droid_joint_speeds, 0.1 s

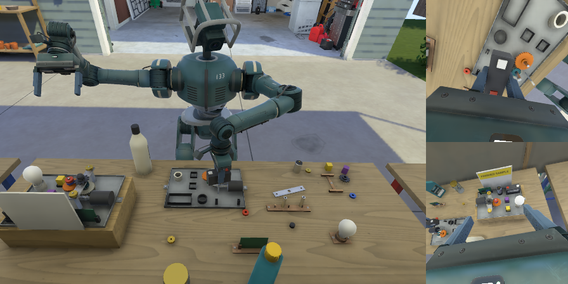R joints 115 86 -66 100 -87 92 -169, 426 -467 407, 72 7 -69, 9 -100 0, 110. L joints 101 18 -100 80 -78 85 -14, 509 56 125, -1 0 -100, -96 -27 1, 37. Torso joints 324. Base. Camera 1108 22 743, -79 1 -61, 0 100 2

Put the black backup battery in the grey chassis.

[0.00, 0.01, 0.00, -0.01, 0.00, -0.01, -0.01, 0.00, -0.07, -0.81, 0.08, -0.82, 0.01, 0.13, -0.40, 0.75, 0.000, 0.000, 0.000, 0.00]
